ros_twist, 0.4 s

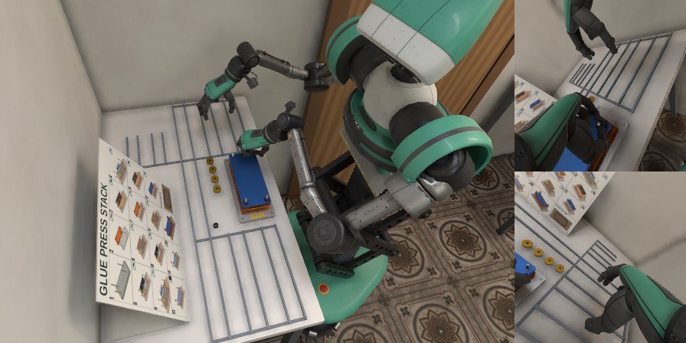R 432 -314 119, -1 0 -100, 100 8 -1, 73, tips 15 3 124, 24 91 126, 7 91 125, -10 40 66, -22 39 59. L 353 -162 59, 2 -2 -100, -86 51 -3, 3, tips 18 -34 106, 19 -59 108, 7 -45 63, -10 -43 56, -22 -42 51. Base. Camera 585 576 948, -21 -59 -78, -97 25 6

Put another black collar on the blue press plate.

right_twist: {linear: {x: 0.000, y: 0.000, z: 0.000}, angular: {x: 0.00, y: 0.00, z: 0.00}}
right_gripper: {position: 0.073}
right_thumb: {thumb_x: 0.000, thumb_y: 0.000, thumb_z: 0.000}
right_index: {index_x: 0.000, index_y: 0.000, index_z: 0.000}
right_middle: {middle_x: 0.000, middle_y: 0.000, middle_z: 0.000}
right_ring: {ring_x: 0.000, ring_y: 0.000, ring_z: 0.000}
right_little: {little_x: 0.000, little_y: 0.000, little_z: 0.000}
left_twist: {linear: {x: -0.002, y: -0.001, z: -0.006}, angular: {x: 0.00, y: 0.00, z: 0.00}}
left_gripper: {position: 0.000}
left_thumb: {thumb_x: 0.000, thumb_y: 0.000, thumb_z: 0.000}
left_index: {index_x: 0.000, index_y: 0.000, index_z: 0.000}
left_middle: {middle_x: 0.000, middle_y: 0.000, middle_z: 0.000}
left_ring: {ring_x: 0.000, ring_y: 0.000, ring_z: 0.000}
left_little: {little_x: 0.000, little_y: 0.000, little_z: 0.000}
cmd_vel: {linear: {x: 0.000, y: 0.000}, angular: {z: 0.000}}
